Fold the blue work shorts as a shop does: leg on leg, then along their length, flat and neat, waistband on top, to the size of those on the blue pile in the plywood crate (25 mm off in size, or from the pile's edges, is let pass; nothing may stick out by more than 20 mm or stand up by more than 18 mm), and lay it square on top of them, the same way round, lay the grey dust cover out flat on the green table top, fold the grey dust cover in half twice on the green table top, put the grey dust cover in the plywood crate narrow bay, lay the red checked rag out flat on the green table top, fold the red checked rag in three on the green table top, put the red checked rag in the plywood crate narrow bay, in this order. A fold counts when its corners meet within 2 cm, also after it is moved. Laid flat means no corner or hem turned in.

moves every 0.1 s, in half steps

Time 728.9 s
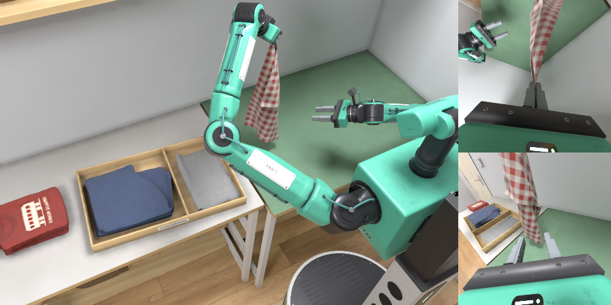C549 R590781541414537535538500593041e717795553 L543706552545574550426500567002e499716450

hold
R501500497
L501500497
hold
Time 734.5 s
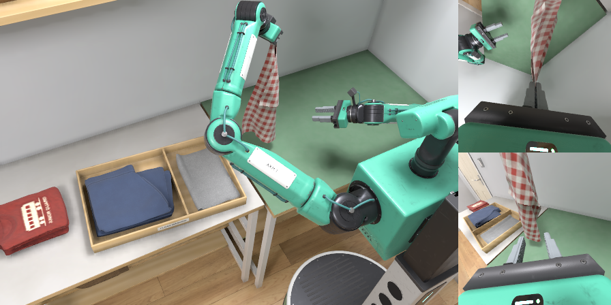C549 R590781540414538535538500593041e717795553 L543706552543577547426500567002e500715451

L513504505483500518500
L513504505480500519500
L512504504480500519500
L510504504480500519500
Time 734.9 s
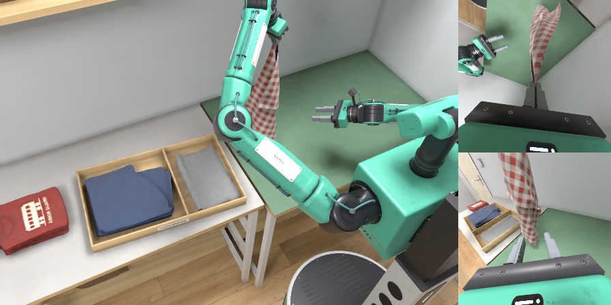C549 R590781540414537535538500593041e717795553 L545707554532588535426500567002e507708457

L510504504482498518500
L512504504482498518500
L512502504480500519500
L510502504480500519500e552464531
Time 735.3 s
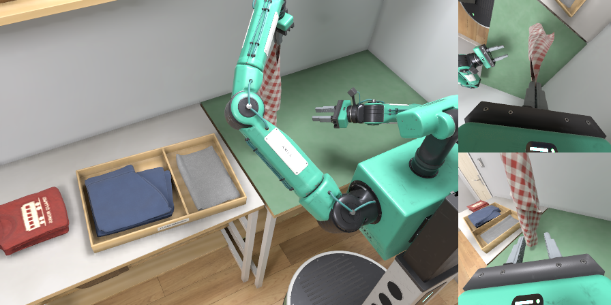C549 R590781540414537535538500593041e717795553 L547708555520596522426500567002e516703465

L510504504482500518500e554458525
L510500502482500518500e557460522
L509500501481500517500e561464527
L510502502483500516500e558468526
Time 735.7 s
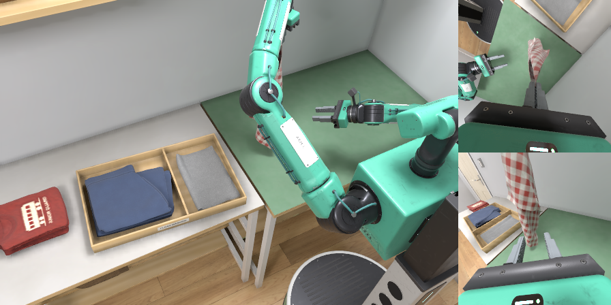C549 R590781540414537535538500593041e717795553 L549709557508599508426500567002e527694469

L507502501485500515500e553476524
L506500500490500513500
L504498498492498508500e532488515
hold
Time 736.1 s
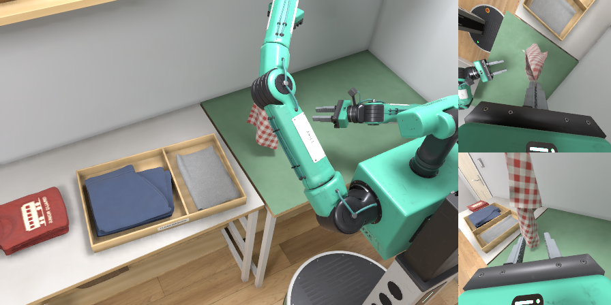C549 R590781540414537535538500593041e717795553 L550709557500600500426500567002e535690472

L501498497498500501500
hold
hold
hold
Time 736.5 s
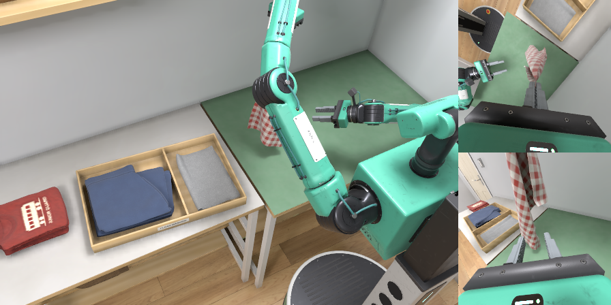C549 R590781540414537535538500593041e717795553 L550710557500600500426500567002e536689472

hold
L498498494
hold
hold
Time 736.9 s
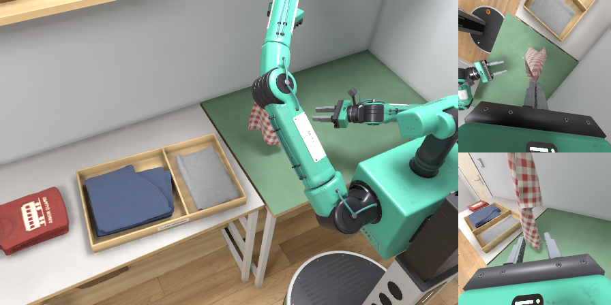C549 R590781540414537535538500593041e717795553 L550709557500600500426500567002e536689472

hold
hold
hold
hold
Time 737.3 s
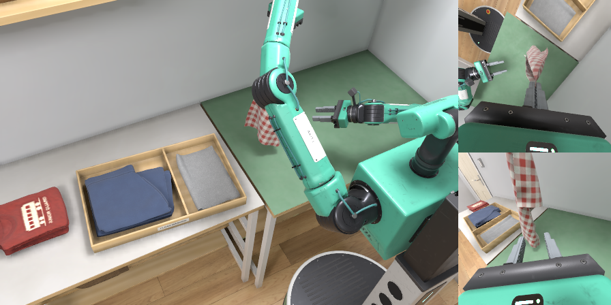C549 R590781540414537535538500593041e717795553 L550709557500600500426500567002e536689472

hold
hold
hold
hold
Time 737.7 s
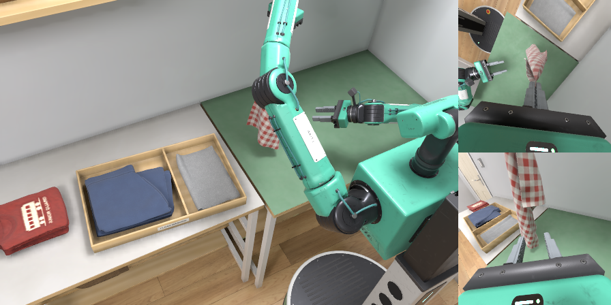C549 R590781540414537535538500593041e717795553 L550709557500600500426500567002e536689472

hold
hold
hold
hold
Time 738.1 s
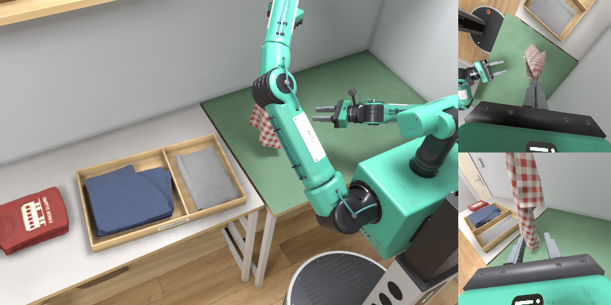C549 R590781540414537535538500593041e717795553 L550709557500600500426500567002e536689472

hold
hold
hold
hold
